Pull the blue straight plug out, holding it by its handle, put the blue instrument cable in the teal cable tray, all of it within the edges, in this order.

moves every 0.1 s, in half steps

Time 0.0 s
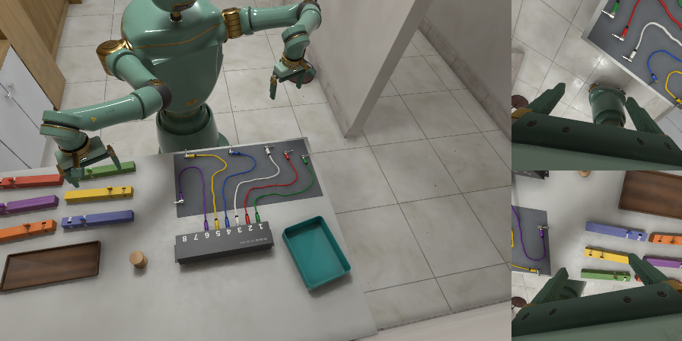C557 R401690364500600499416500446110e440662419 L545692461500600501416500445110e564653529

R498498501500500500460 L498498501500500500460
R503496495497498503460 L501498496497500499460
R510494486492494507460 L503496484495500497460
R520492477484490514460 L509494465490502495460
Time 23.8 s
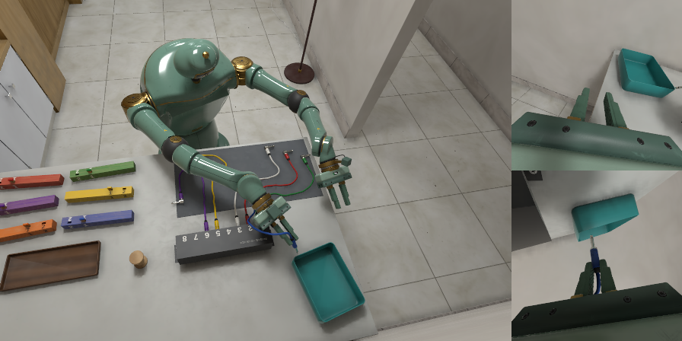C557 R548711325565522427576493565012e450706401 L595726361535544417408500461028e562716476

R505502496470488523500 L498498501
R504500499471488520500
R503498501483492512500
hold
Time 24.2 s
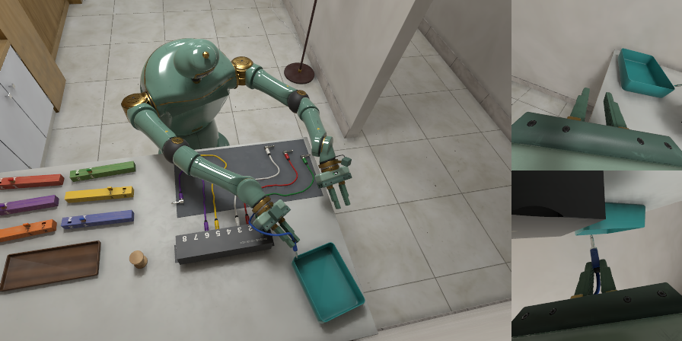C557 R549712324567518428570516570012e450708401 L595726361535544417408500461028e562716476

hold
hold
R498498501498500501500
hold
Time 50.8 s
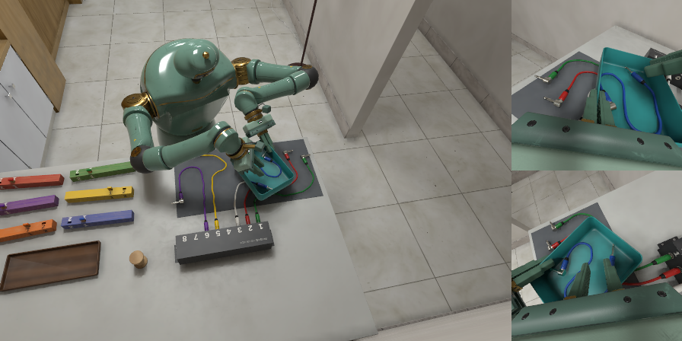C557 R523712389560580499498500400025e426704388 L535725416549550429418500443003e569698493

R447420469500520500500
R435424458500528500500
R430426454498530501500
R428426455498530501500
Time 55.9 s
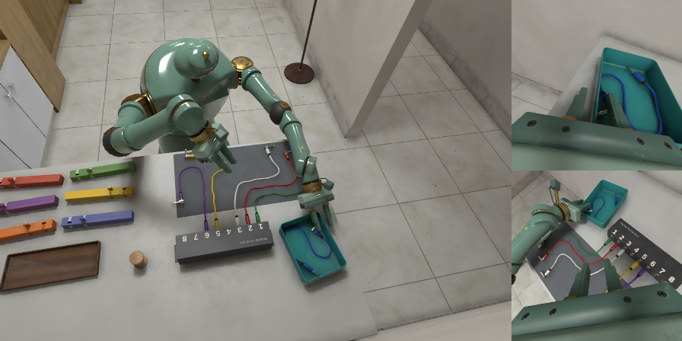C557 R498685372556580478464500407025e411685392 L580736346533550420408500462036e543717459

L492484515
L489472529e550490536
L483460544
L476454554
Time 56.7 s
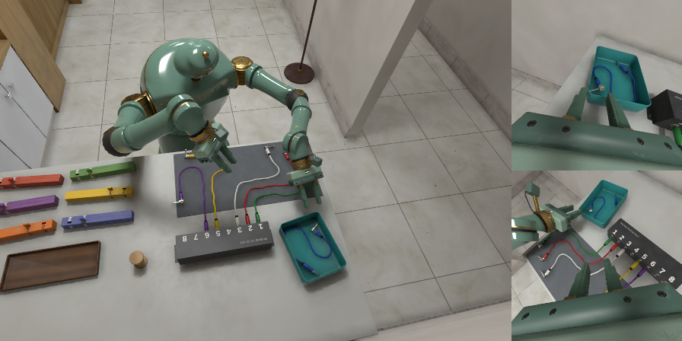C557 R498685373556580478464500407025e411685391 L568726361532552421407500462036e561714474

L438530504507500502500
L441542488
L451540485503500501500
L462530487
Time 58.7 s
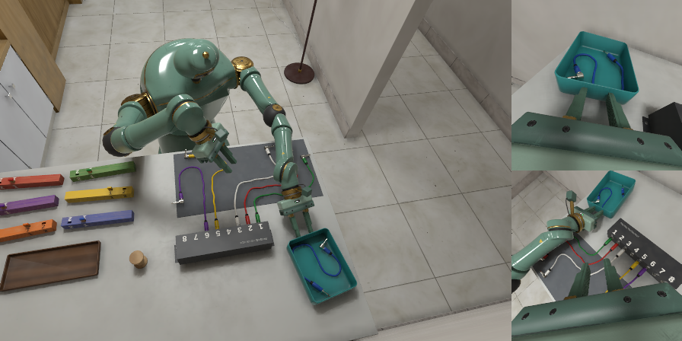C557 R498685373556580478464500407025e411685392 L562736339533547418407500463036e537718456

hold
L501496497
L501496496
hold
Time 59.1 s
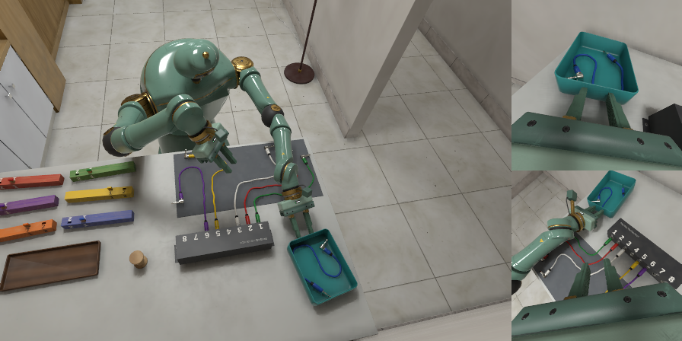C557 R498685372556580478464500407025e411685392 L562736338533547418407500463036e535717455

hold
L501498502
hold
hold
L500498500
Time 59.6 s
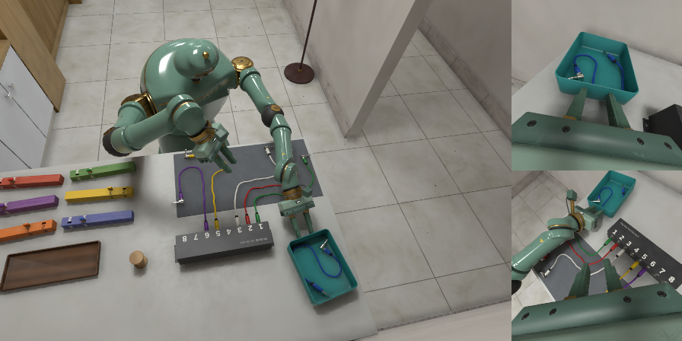C557 R498685373556580478464500407025e411686392 L563736338533547418407500463036e535717455

L498496501
L495492510503500501500
L491484524505500503500
L491472543508500504500
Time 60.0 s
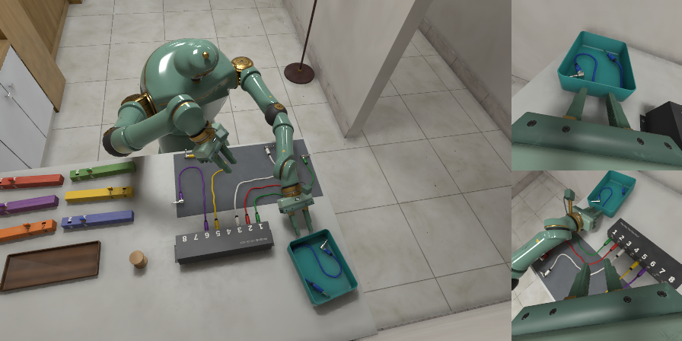C557 R498685372556580478464500407025e411686391 L561734341533549419407500463036e538717457

L491460560509500503500e567478543
L496446575514500504500e565466548
L499438585517500507500e556460549
L500436587517502507500
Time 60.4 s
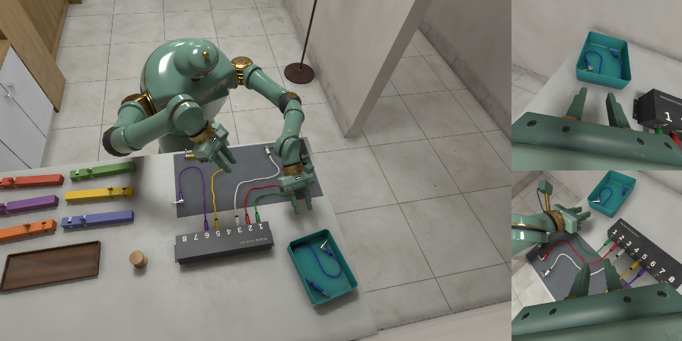C557 R498685373556580478464500407025e411685391 L561723357531558424407500462036e552711466

L502434586519502506500
L502434588519500506500
L500436587519500506500
L500446570515500506500
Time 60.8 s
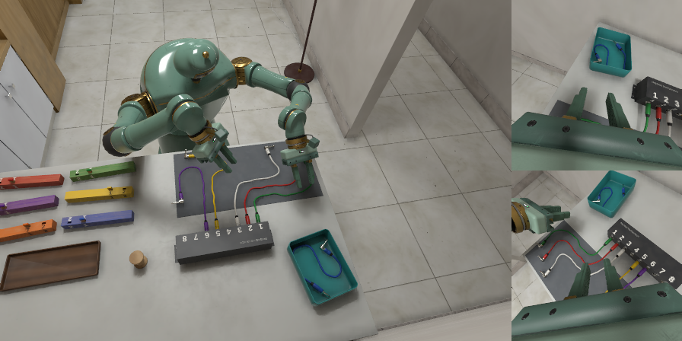C557 R498685373556580478464500407025e411685392 L561710374528568432407500463036e559703476

L500460551512500504500
L499480528
L499492511
hold
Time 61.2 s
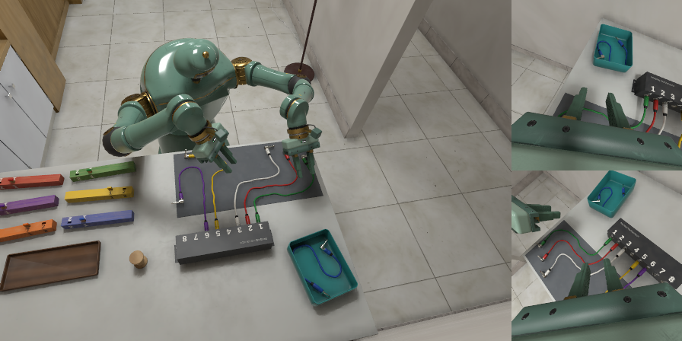C557 R498685372556580478464500407025e411685392 L561706379527571435407500463036e561699479

hold
hold
hold
hold
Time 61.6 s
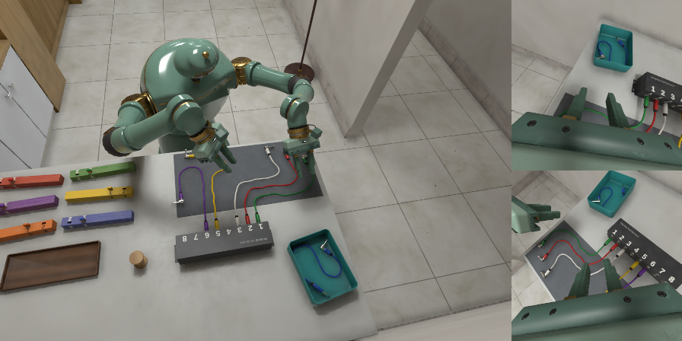C557 R498685373556580478464500407025e411685392 L561706379527571435407500463036e560699479

hold
hold
hold
hold
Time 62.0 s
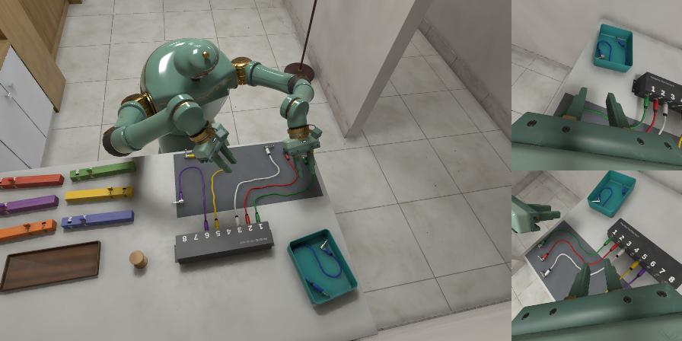C557 R498685373556580478464500407025e411685392 L561706379527571435407501463036e560699479

done
